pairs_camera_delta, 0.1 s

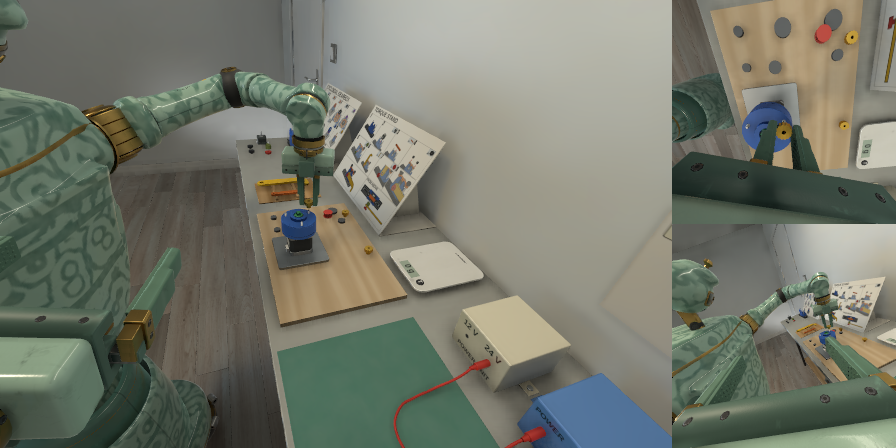R -197 29 242, -11 -49 87, 98 9 18, 110. L -65 -58 724, -5 83 55, 100 6 -1, 21. Camera 1322, 5 -83 -55

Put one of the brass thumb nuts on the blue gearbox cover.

R: position x=+0 y=+0 z=+0 | L: position x=+0 y=+2 z=+2 grip=-11
